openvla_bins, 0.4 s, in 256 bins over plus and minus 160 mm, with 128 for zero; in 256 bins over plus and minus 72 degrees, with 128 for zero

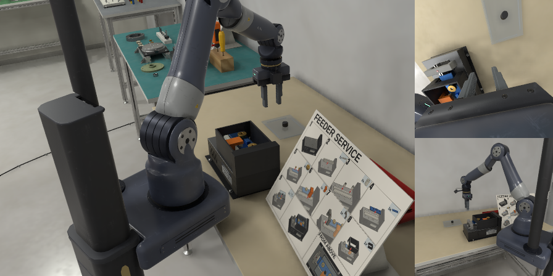R 213 -120 1428, 9 88 47, 95 -23 23, 38. Base. Camera 1629, -10 -87 -48

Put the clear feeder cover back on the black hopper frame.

164 116 206 128 128 128 87 128 128 128
